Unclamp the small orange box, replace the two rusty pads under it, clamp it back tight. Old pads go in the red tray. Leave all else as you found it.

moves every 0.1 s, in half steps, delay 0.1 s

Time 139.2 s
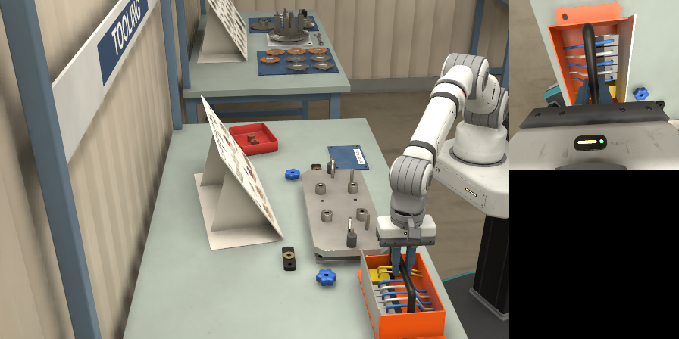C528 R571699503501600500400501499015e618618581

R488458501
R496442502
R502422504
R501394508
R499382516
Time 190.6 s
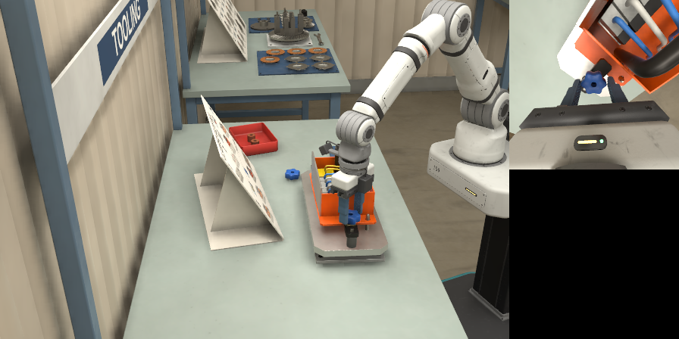C528 R553697555500600500551500586049e614593610

R500500500500372500500
R500500500500372500500
R502500500500398500500
R500500500500446500500
hold
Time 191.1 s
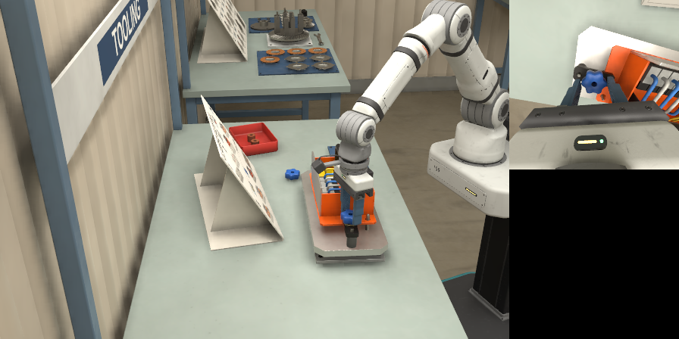C528 R553697554500600500456500590049e614593610

hold
hold
R500498500500500500460
R500498500500500500460
R500498500500500500460
R500500500500500500460
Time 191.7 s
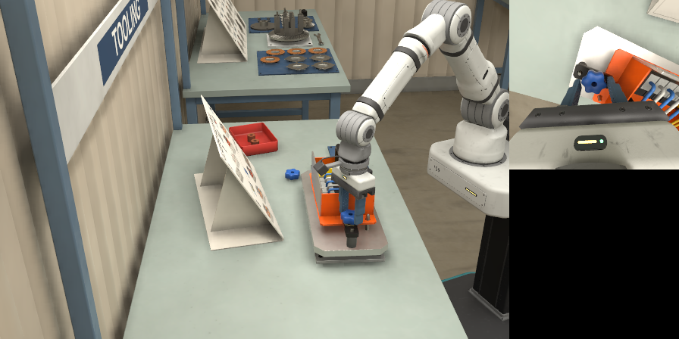C528 R553697554500600500454500589041e613593610

R500500500500500500490
R500500500500500500490
R500500500500526500490
R500500500500570500500
R500500500500606500500
